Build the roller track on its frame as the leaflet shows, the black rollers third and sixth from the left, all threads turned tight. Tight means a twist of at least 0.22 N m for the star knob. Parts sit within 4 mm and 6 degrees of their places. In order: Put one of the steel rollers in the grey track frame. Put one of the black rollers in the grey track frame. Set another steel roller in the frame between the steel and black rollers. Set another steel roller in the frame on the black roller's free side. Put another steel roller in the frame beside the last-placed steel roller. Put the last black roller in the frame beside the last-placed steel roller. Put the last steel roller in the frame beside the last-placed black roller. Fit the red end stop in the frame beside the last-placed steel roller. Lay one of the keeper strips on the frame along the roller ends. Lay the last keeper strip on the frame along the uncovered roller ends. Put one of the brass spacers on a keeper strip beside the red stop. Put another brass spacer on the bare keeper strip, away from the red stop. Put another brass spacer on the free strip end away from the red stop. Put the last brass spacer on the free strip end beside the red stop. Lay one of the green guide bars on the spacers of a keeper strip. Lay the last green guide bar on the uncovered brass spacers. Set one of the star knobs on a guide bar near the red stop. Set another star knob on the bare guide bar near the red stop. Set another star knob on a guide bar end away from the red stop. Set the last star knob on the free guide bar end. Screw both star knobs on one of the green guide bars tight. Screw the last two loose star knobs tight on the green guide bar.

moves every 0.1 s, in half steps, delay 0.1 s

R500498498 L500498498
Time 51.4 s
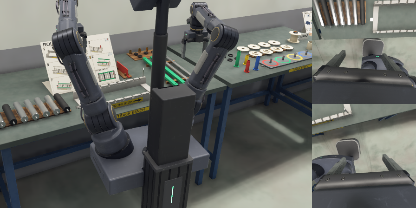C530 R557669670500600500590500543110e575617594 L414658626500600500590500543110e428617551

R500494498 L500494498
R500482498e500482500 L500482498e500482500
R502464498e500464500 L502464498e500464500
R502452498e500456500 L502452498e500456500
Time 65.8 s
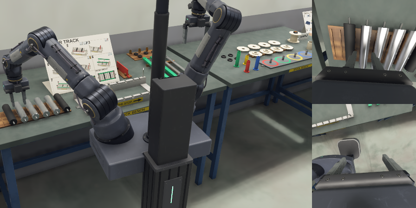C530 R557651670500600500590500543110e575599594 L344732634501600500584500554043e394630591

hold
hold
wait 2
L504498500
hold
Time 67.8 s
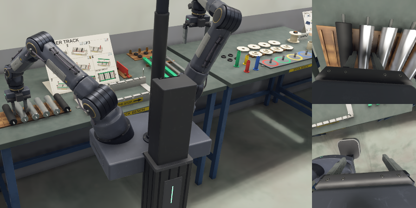C530 R557651670500600500590500543110e575599594 L345744634500600500585499553043e391636593

hold
hold
hold
hold
hold
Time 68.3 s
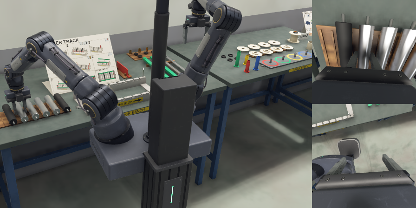C530 R557651670500600500590500543110e575599594 L345744634500600500585499553035e391636593

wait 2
L500470500
L504440502
L524422511
L549422521500502500500
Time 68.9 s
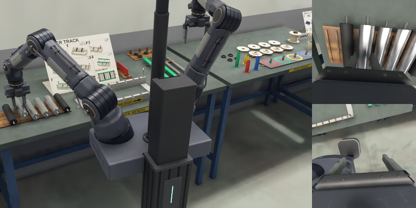C530 R557651670500600500590500543110e575599594 L346733635500600501585499553035e395630592

L571434534
L585452542498504500500
L593462547
L599466549500504500500
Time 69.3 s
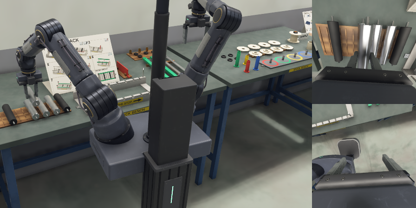C530 R557651670500600500590500543110e575599594 L364722644500600500586500551035e405620593

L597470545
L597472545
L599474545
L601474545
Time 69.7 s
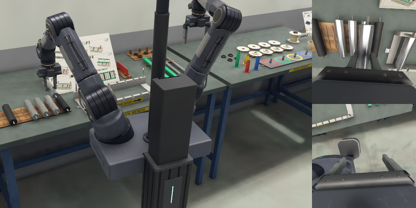C530 R557651670500600500590500543110e575599594 L383717653500600500586500550035e412616594

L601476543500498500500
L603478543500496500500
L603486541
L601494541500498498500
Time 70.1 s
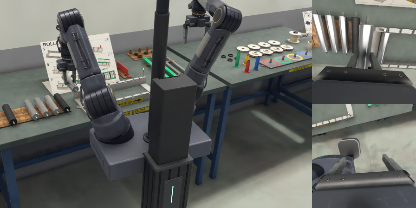C530 R557651670500600500590500543110e575599594 L405712663499600500586501552035e421612598

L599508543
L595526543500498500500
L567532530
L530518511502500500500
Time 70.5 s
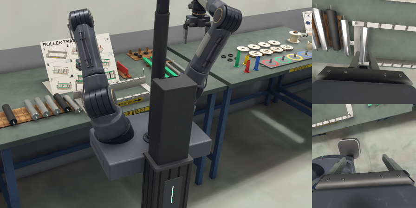C530 R557651670500600500590500543110e575599594 L427717673500600499585501553026e432615608

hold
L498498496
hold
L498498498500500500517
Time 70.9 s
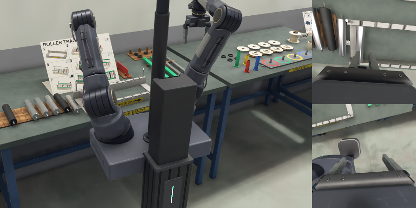C530 R557651670500600500590500543110e575599594 L428717673500600500585500553026e432615608

L478496493
L452492487
L427492480500498500500
L409494475
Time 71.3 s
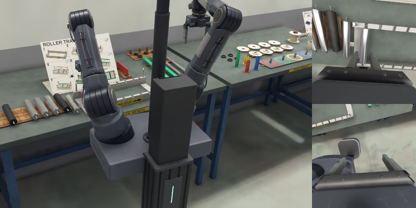C530 R557651670500600500590500543110e575599594 L418716671500600500585500553043e428614606

L405506471
L407522471
L415542474
L427558476
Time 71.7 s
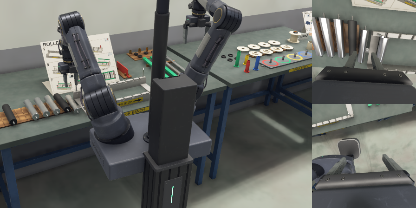C530 R557651670500600500590500543110e575599594 L398721666500600500584500554043e419618604

L447558478
L466546485
L482528489
hold
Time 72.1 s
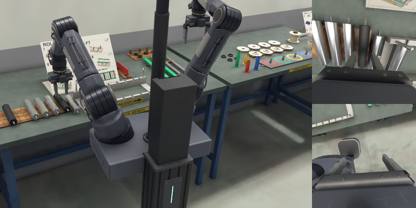C530 R557651670500600500590500543110e575599594 L390731662500600500584500554043e414623606

L500500498500502500500
hold
hold
L502516498500498500500
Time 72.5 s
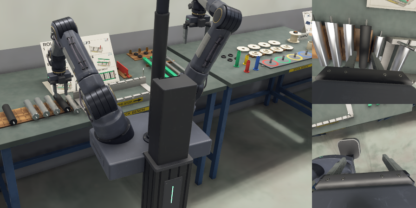C530 R557651670500600500590500543110e575599594 L389732662500600500585500553043e413623606

L502534498500496500500
L502540498
L500534498
L500532498
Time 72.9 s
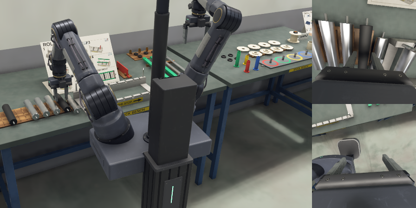C530 R557651670500600500590500543110e575599594 L389740662500600499584500554043e412627609

L500526498
L502516498
hold
hold
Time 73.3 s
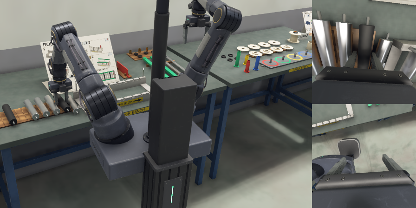C530 R557651670500600500590500543110e575599594 L389743662500600500584500554043e411630611

L500498498502500500483
hold
L500498498500500500500
hold
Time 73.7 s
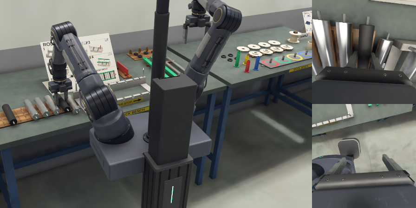C530 R557651670500600500590500543110e575599594 L389743662500600500584500554035e411629611

hold
hold
L500474498
L502446500
L508420502
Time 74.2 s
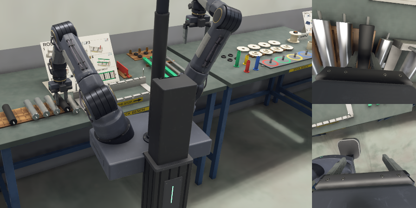C530 R557651670500600500590500543110e575599594 L389740662500600500584500554035e412626609

L520410505
L538412509
L556420516
L571434522
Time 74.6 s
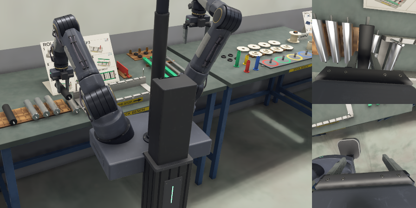C530 R557651670500600500590500543110e575599594 L395722664500600500584500554035e419617603

L579448524500498500500
L589462529
L589478531500502500500
L591494533
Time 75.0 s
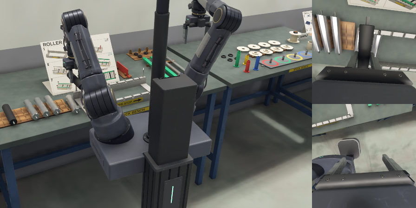C530 R557651670500600500590500543110e575599594 L411712669500600500583500555035e425613603

L591510533500502500500
L589526533
L583540532
L571552530
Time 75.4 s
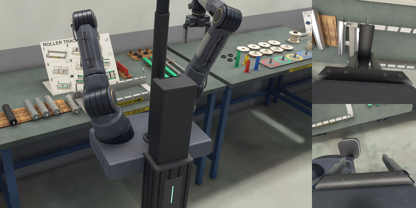C530 R557651670500600500590500543110e575599594 L433716678499600499584501554035e437617612

L565558528
L551550521
L536534515
L518516507
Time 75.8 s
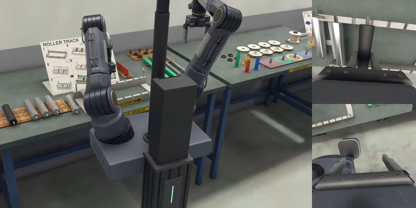C530 R557651670500600500590500543110e575599594 L445727683499600499584501554035e442622620

L504502500
hold
hold
hold
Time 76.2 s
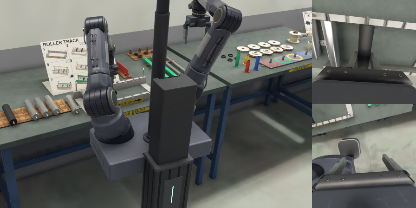C530 R557651670500600500590500543110e575599594 L447729685500600500584500554035e443624621

hold
hold
L496498496
hold
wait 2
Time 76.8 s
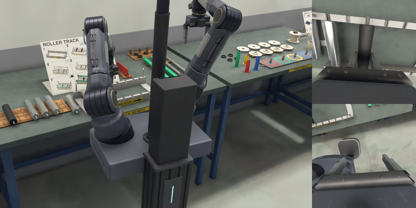C530 R557651670500600500590500543110e575599594 L447729684500600500584500554035e443624621

L500514498
L500530500500502500500
L500532498
L500524498
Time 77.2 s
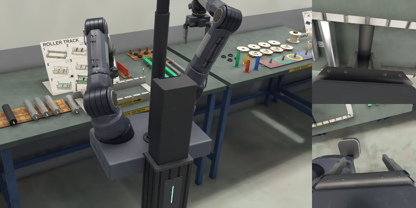C530 R557651670500600500590500543110e575599594 L447735685500600500585501553035e443627623

L500520496
L500518498
L498510498
hold
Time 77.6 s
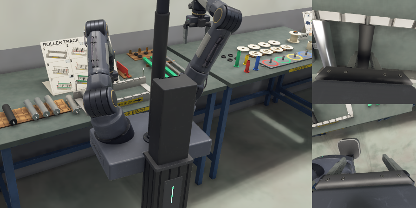C530 R557651670500600500590500543110e575599594 L447739685500600500585501553035e443629625

L500498498
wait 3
L500498498500500500510
L500498498500500500508
hold
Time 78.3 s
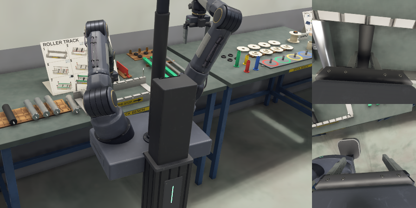C530 R557651670500600500590500543110e575599594 L447739685499600500585501553043e443629625

hold
L498486496
L498462496
L490442492
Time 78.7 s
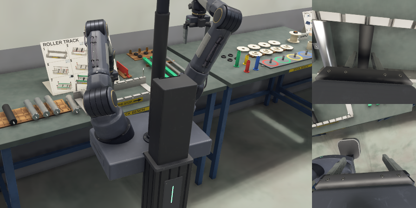C530 R557651670500600500590500543110e575599594 L447735684500600500585501553043e443627624

L476428485502504498500
L453432475500506498500
L433450464500508500500
L419468460500506500500
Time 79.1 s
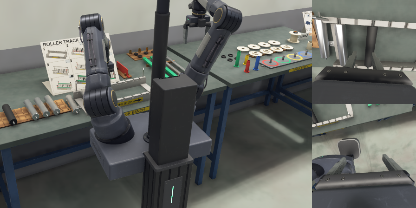C530 R557651670500600500590500543110e575599594 L438722680500600500587500549043e437619615

L411486455
L411506455500502500500
L411520455
L417534458
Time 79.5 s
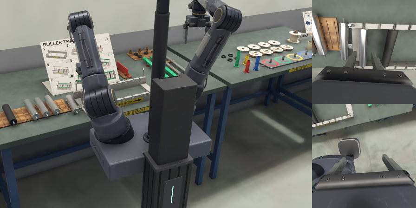C530 R557651670500600500590500543110e575599594 L418722670500600501588499548043e427617608

L425546460
L435550464
L455540473
L472524483
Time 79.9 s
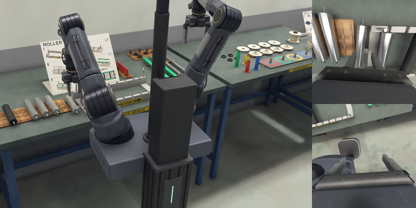C530 R557651670500600500590500543110e575599594 L405732663501600500588499548043e419620607

hold
L498500498
hold
hold
hold
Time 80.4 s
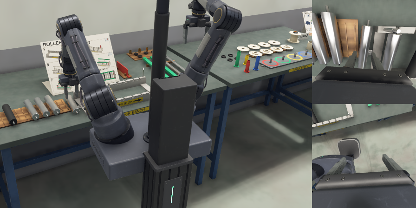C530 R557651670500600500590500543110e575599594 L403734663500600500588500548043e418621607

hold
L502498500
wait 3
L500518496500504500500
L500534496500510500500
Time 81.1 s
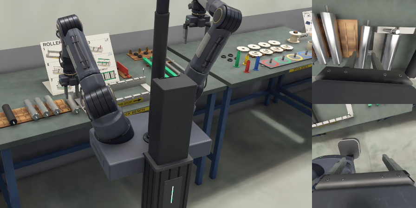C530 R557651670500600500590500543110e575599594 L403734663500600501588500548043e418622608

L500538496
L500532498
L502530498
L500526498
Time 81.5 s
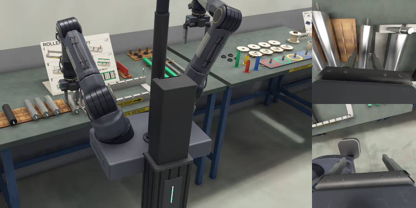C530 R557651670500600500590500543110e575599594 L403742663500600500590500544043e417626611

L500516498
hold
hold
L500498498500500500483
hold
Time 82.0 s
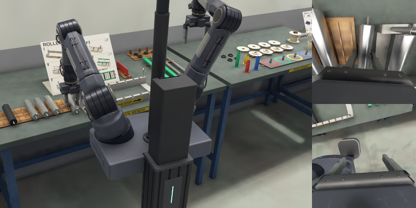C530 R557651670500600500590500543110e575599594 L403745663500600500590500544043e416627612

hold
hold
hold
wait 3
L500472498
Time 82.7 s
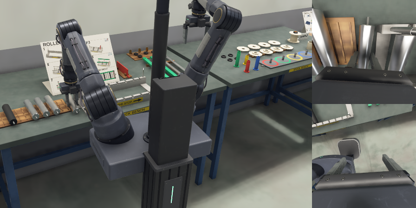C530 R557651670500600500590500543110e575599594 L403745663500600500590500544035e416627612

L500440498
L502412500
L506396500500498500500
L516392506500490500500
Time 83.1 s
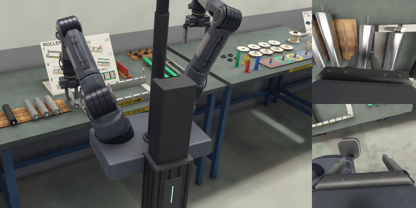C530 R557651670500600500590500543110e575599594 L403734663500600500590500544035e418621607

L528400513500484500500
L553420526500484500500
L579450536500486500500
L591490541498492500500
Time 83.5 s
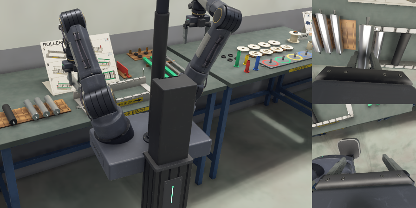C530 R557651670500600500590500543110e575599594 L412712667500600501585499553035e427612602

L593520541500496500500
L579548532500500500500
L569566526502504500500
L544566515502504500500
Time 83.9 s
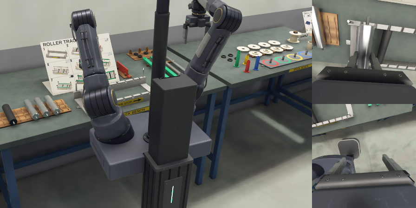C530 R557651670500600500590500543110e575599594 L429717675500600499583500556035e433615609

L522552507500504500500
L508528500
L502508498
hold
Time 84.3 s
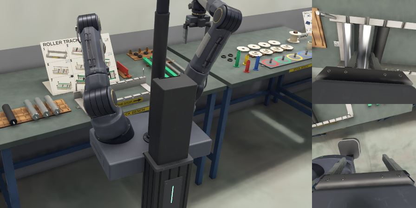C530 R557651670500600500590500543110e575599594 L436729677500600499585501553035e436621616

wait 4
L498498496
hold
L498496498
hold
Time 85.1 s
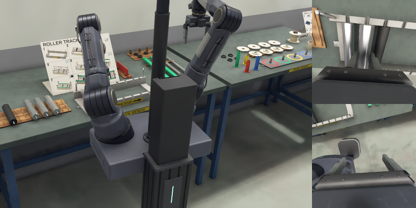C530 R557651670500600500590500543110e575599594 L436729677500600500585500553035e436621616

hold
L500516498
L500534498
L498534498
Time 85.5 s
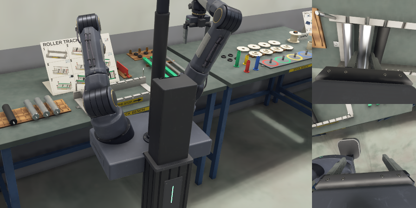C530 R557651670500600500590500543110e575599594 L436731677500600500585500553035e436623618

L498522498
L500520498
L500520498
L500510498
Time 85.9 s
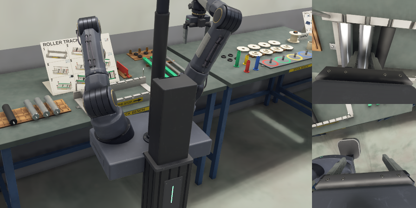C530 R557651670500600500590500543110e575599594 L436738677500600500585500553035e436625621

hold
hold
hold
L500498498
L500500498502500500510
